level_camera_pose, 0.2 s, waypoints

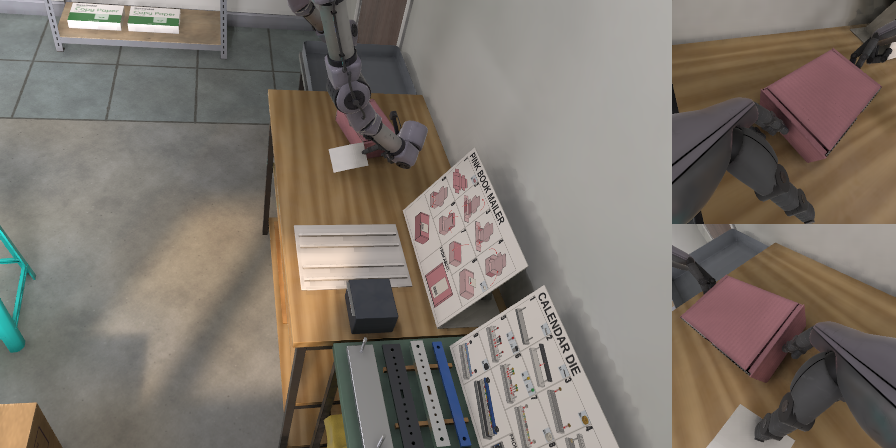R 291 1172 1402, -69 70 21, 63 43 64, 96, tips 16 -8 124, 26 105 124, 5 106 125, -11 40 66, -27 38 59. L 191 1171 1683, -41 69 -59, -89 -44 11, 96, tips 15 12 123, 25 -94 127, 5 -106 125, -16 -107 122, -40 -101 104. Base. Camera 2039, 10 73 67, 99 -14 0
R573793601431570521563543564096t500500500i500500500m500500500r500500500l500500500 L548793671459569441411456511096t500500500i500500500m500500500r500500500l500500500 B500500500

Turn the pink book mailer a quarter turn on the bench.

R572793601430569520562544565096t499500500i501508496m500499500r500500499 L548793670458569441411456512096i501488497m500500499l499499500
